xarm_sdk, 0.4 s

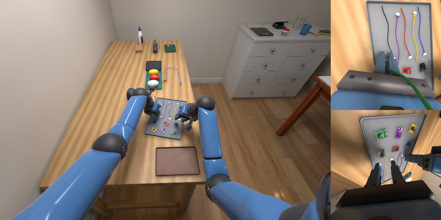R 649 -194 66, 45 32 -83, 17 88 44, 30. L 749 -80 27, 29 -34 -89, -62 -78 10, 11. Camera 110 -15 707, 69 -13 -72, -18 -98 0
right.set_servo_cartesian([649.4, -194.1, 66.2, 152.3, 20.0, 158.7])
right.set_gripper_position(270)
left.set_servo_cartesian([748.6, -80.0, 27.4, 173.8, -26.1, -35.6])
left.set_gripper_position(104)

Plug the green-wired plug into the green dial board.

right.set_servo_cartesian([675.9, -201.8, 75.1, 185.7, 37.4, 198.8])
left.set_servo_cartesian([748.1, -79.7, 24.0, 173.8, -26.1, -35.7])
left.set_gripper_position(0)
